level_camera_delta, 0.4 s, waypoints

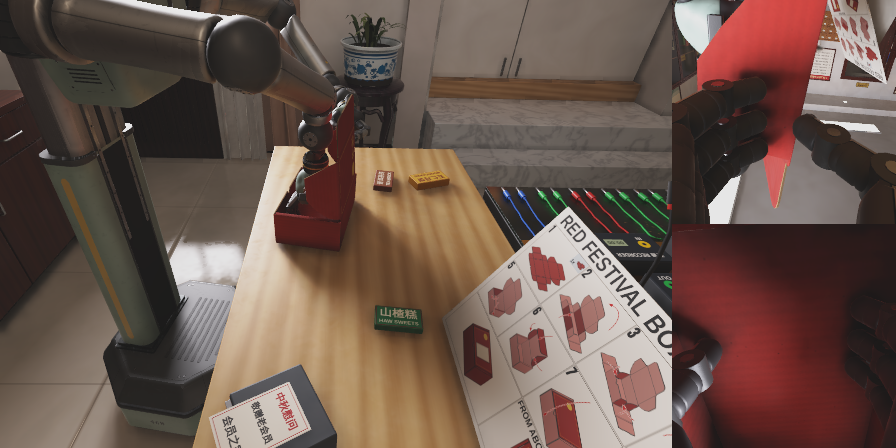R -37 567 803, -1 100 0, -98 -1 19, 85, tips 0 -52 145, 23 51 147, 0 51 147, -23 51 147. L 44 406 956, 2 8 -100, 100 2 2, 16, tips 0 15 140, 23 -20 145, 0 -19 144, -23 -18 143. Base. Camera 586, 1 58 81, 100 -3 0

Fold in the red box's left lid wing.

R500513499500500499499t500499500i500498501m500498501r500498501 L496502475501529501484t500492500i500509500m500509500r500506501 B500500500
